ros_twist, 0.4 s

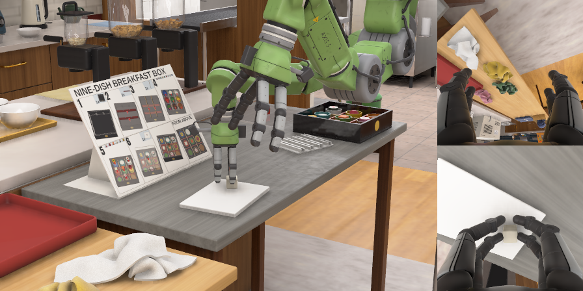R 465 91 42, 0 0 -100, 35 -94 0, 11, tips 18 -15 144, 18 12 144, -18 20 147, -18 -20 147. L 254 634 322, 27 26 -93, -69 72 0, 126, tips 18 74 147, 18 -74 147, -18 -74 147, -18 74 147. Base. Camera -78 1765 642, 30 -91 -28, -95 -32 0

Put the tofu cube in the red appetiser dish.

right_twist: {linear: {x: 0.001, y: -0.001, z: 0.068}, angular: {x: 0.00, y: 0.00, z: -0.01}}
right_gripper: {position: 0.011}
right_thumb: {thumb_x: 0.000, thumb_y: 0.000, thumb_z: 0.000}
right_index: {index_x: 0.000, index_y: 0.000, index_z: 0.000}
right_middle: {middle_x: 0.000, middle_y: 0.000, middle_z: 0.000}
right_ring: {ring_x: 0.000, ring_y: 0.000, ring_z: 0.000}
left_twist: {linear: {x: 0.000, y: 0.000, z: 0.000}, angular: {x: 0.00, y: 0.00, z: 0.00}}
left_gripper: {position: 0.126}
left_thumb: {thumb_x: 0.000, thumb_y: 0.000, thumb_z: 0.000}
left_index: {index_x: 0.000, index_y: 0.000, index_z: 0.000}
left_middle: {middle_x: 0.000, middle_y: 0.000, middle_z: 0.000}
left_ring: {ring_x: 0.000, ring_y: 0.000, ring_z: 0.000}
cmd_vel: {linear: {x: 0.000, y: 0.000}, angular: {z: 0.000}}
